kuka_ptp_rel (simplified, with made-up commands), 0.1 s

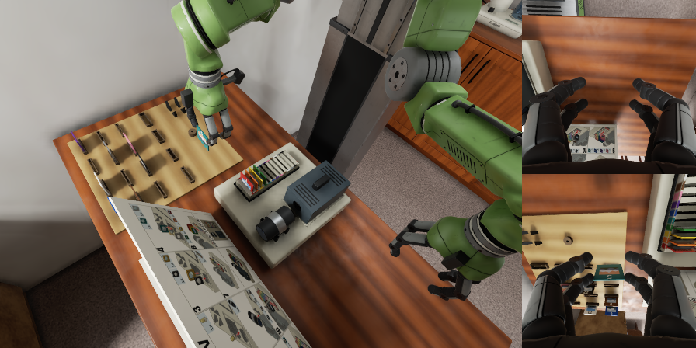R joints -26 -28 62 66 41 -126 -21, 402 -64 155, 1 -8 -100, 0 100 -8, 46, tips 19 -31 146, 18 31 147, -18 32 147, -18 -32 147. L joints 54 -22 33 97 53 -139 -91, 259 444 151, 0 0 -100, 0 100 0, 67, tips 18 41 146, 18 -41 146, -18 -41 146, -18 41 146. Torso joints 809. Base. Camera 600 329 623, -39 -39 -83, -78 62 8

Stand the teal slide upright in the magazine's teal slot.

R: PTP_REL {A1 -3.90, A2 -0.15, A3 1.31, A4 -1.07, A5 0.26, A6 -0.77, A7 4.34}
R: GRIP(46.2)
L: GRIP(67.0)
